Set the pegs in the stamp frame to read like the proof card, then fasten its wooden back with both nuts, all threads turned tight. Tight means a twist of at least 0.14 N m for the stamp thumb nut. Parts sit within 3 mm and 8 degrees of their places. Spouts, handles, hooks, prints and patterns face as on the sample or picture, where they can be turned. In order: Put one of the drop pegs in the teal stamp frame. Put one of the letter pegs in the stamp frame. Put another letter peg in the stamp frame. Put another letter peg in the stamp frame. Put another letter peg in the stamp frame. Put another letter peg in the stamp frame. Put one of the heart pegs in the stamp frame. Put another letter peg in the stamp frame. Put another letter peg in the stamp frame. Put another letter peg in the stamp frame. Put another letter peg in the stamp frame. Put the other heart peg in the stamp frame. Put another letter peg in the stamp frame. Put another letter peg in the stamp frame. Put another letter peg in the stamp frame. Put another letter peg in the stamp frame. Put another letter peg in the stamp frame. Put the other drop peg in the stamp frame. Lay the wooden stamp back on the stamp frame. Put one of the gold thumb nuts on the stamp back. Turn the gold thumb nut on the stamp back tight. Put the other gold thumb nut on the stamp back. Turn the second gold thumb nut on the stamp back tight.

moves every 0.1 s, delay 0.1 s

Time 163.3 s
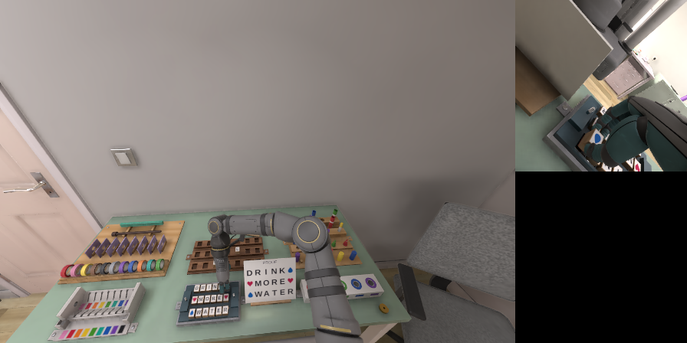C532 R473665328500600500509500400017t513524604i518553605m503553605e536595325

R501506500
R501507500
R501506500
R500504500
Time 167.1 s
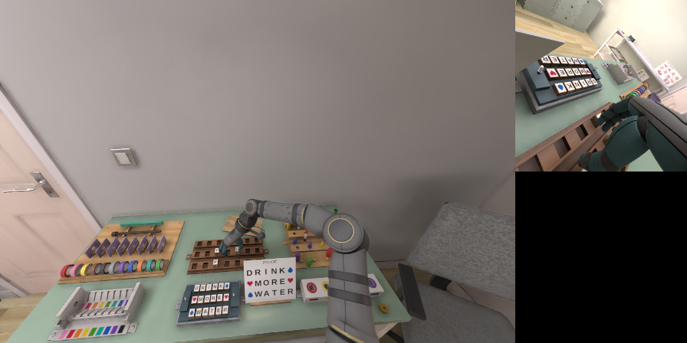C532 R476659358501600499403500475043t512511605i518567605m503567605e554584318

R507500548501553500500
R506500547501553500500
R505500547501553500500
R506500548501553500500
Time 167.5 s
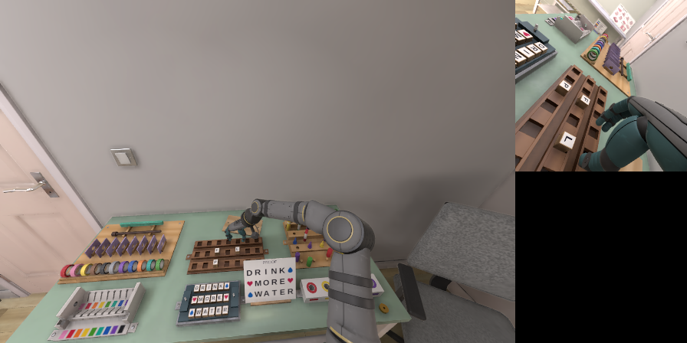C532 R478659372501600499403501526043t512511605i518567605m503567605e551579315

R506499548501553500500
R506499548501553500500
R505498547501553500500
R504497545502553499500
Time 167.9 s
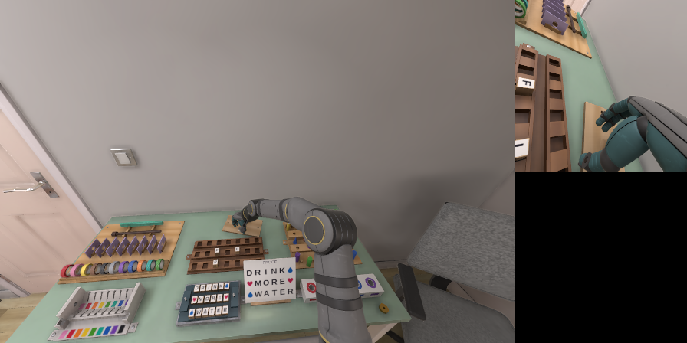C532 R480660387500600498433502574043t512511605i518567605m503567605e536573312

R503496539502553499500
R502496533502551499500
R501497524502543499500
R500499516502533498500
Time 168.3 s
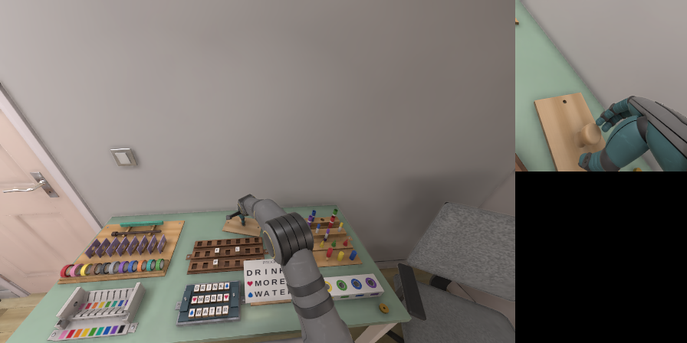C532 R482659401499600498491502600043t512511605i518567605m503567605e510579309

R499501508502520498500
hold
hold
hold
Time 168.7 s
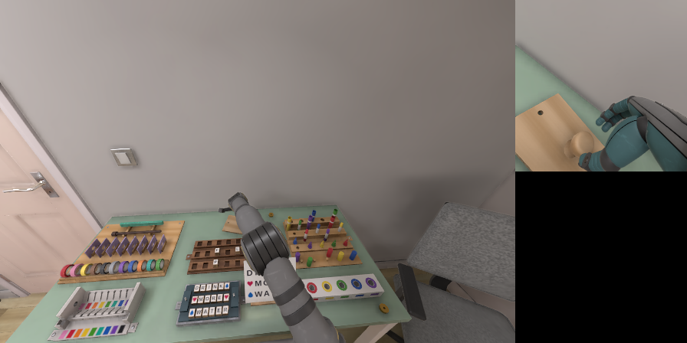C532 R481659404500600500514500599043t512511605i518567605m503567605e504583309

hold
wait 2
R502500500
R502501500
hold
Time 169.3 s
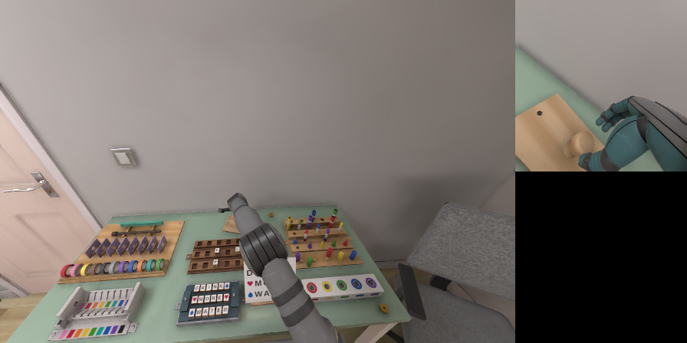C532 R481660404500600500514499599043t512511605i518567605m503567605e504583308

hold
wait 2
R501502500
R500506500499500500500
R500512500
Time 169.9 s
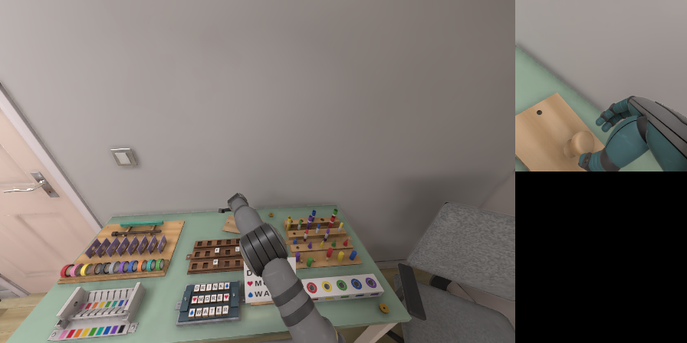C532 R481660404500600500514500599043t512511605i518567605m503567605e504583308

R500516500
R501516500
R501513500
R501508500
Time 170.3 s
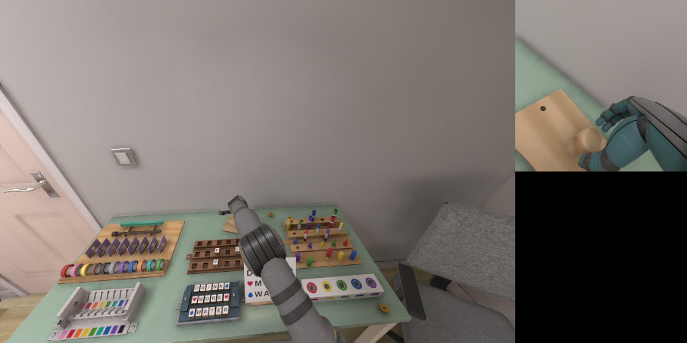C532 R481664404500600499515500599043t512511605i518567605m503567605e503586310

hold
hold
hold
hold
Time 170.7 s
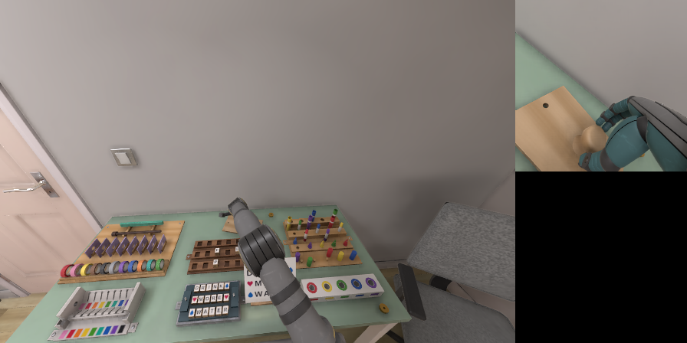C532 R481667404500600500514500599043t512511605i518567605m503567605e503587310

Rt500504500i500495500m500495500
hold
Rt500504500i500495500
Rt500504500i500495500m500496500
Rt500504500i500495500m500496500
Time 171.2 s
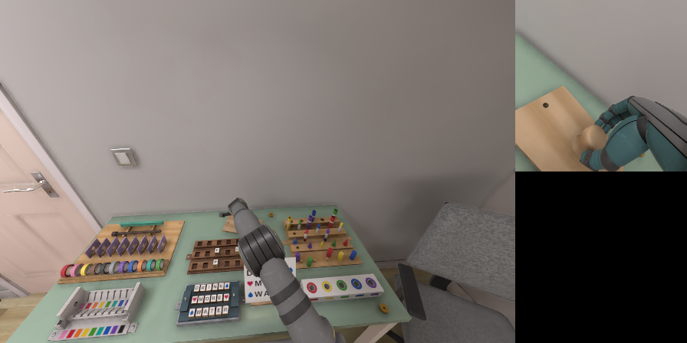C532 R481667404500600500514500599033t512516605i518561605m503562605e503587310

Rt500504500i500495500m500496500
Rt500505500i500501500m500496500
Rt501500500i500501500m500496501
Rt500499500m500496501
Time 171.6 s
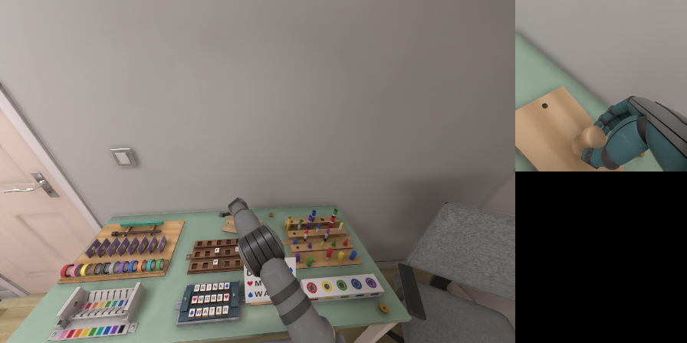C532 R481667404500600500514500599028t512518605i518560606m503558605e503587310

Rt500504499i500496499m500499499
Rt501511498i500492499m500499499
Rt501513497i500492498
R501497500m500498499
R501491500m500497499
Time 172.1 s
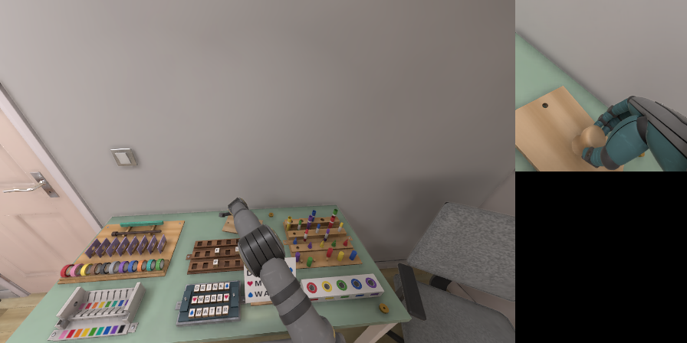C532 R481667404500600500514500599026t513519604i518558605m503557605e503587310

R501480500t500510498
R500467500
R498459497
R494458490
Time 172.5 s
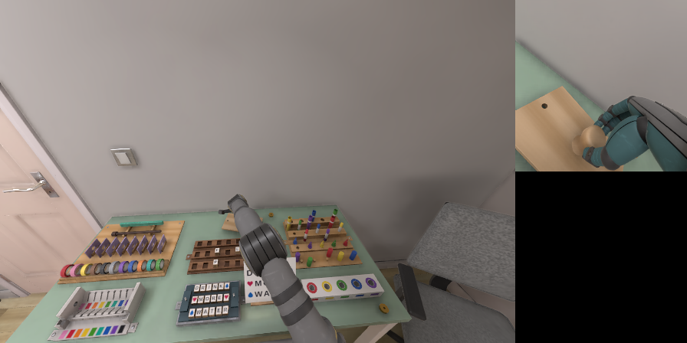C532 R481659404500600500515500599026t512519604i518559605m503557605e504583308

R487465477500498500500t501512498i499491499m500496499
R479476462500496500500t502513497i499491498
R472487448500495500500t502514497i500490498e496469464
R469494438500494501500e495470459
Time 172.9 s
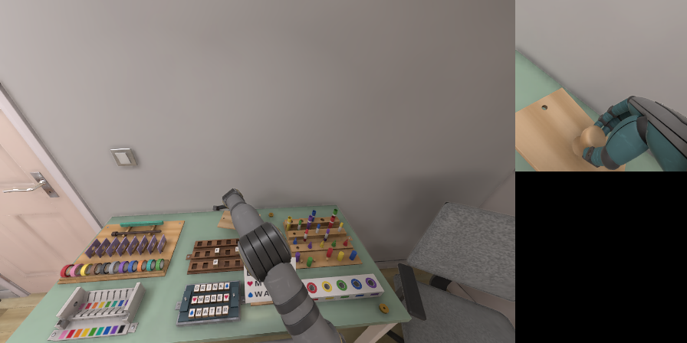C532 R476650394500600500511500599025t512520604i518558606m503557605e504574300

R469498432500494500500e496471456
R472499429500493500500m501496498e498474454
R475499427499493500500
R479499426499493500500
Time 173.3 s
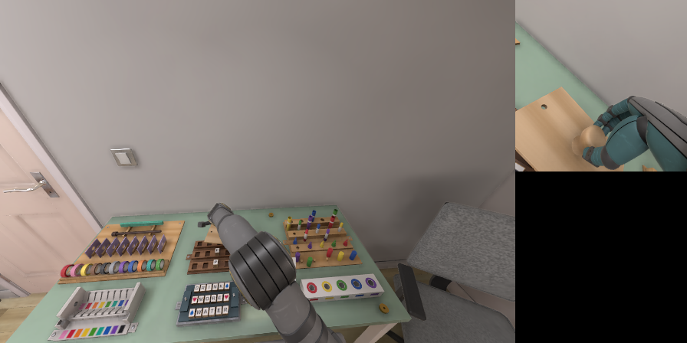C532 R467649375500600501505499600025t512520604i518558606m504557605e503568290

R482499425499493500500
R485500425499493500500
R489500424499493500500
R492499424499493500500
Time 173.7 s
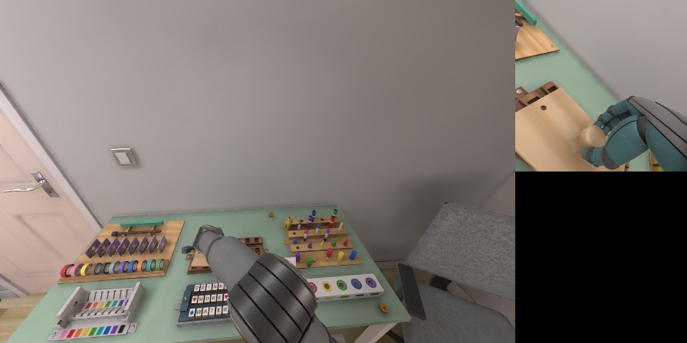C532 R461649352500600500497500600025t512520604i518558606m504557605e505560275

R496499425500493500500
R499499428500494500500
R501501439500495500500
R502503454
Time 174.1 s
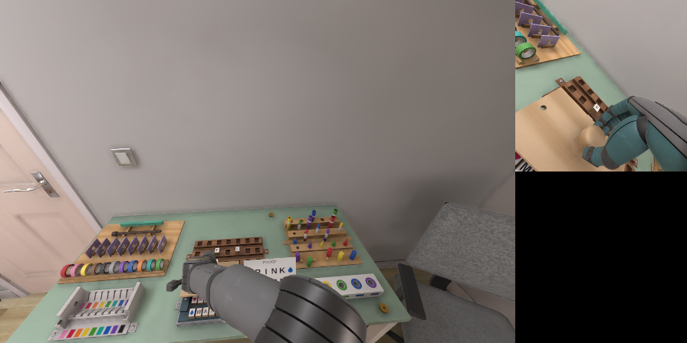C532 R459649328500600500490499600025t512520604i518558606m504557605e514555266

R502504471499498499500
R502503485
R501501494
hold
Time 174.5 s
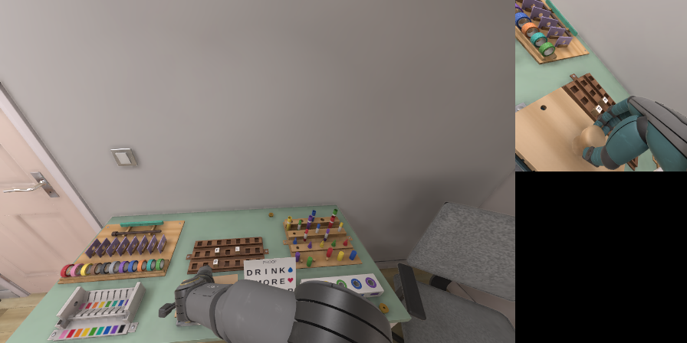C532 R460650318500600500488500599025t512520604i518558606m504557605e518553264

hold
hold
hold
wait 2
R500499502
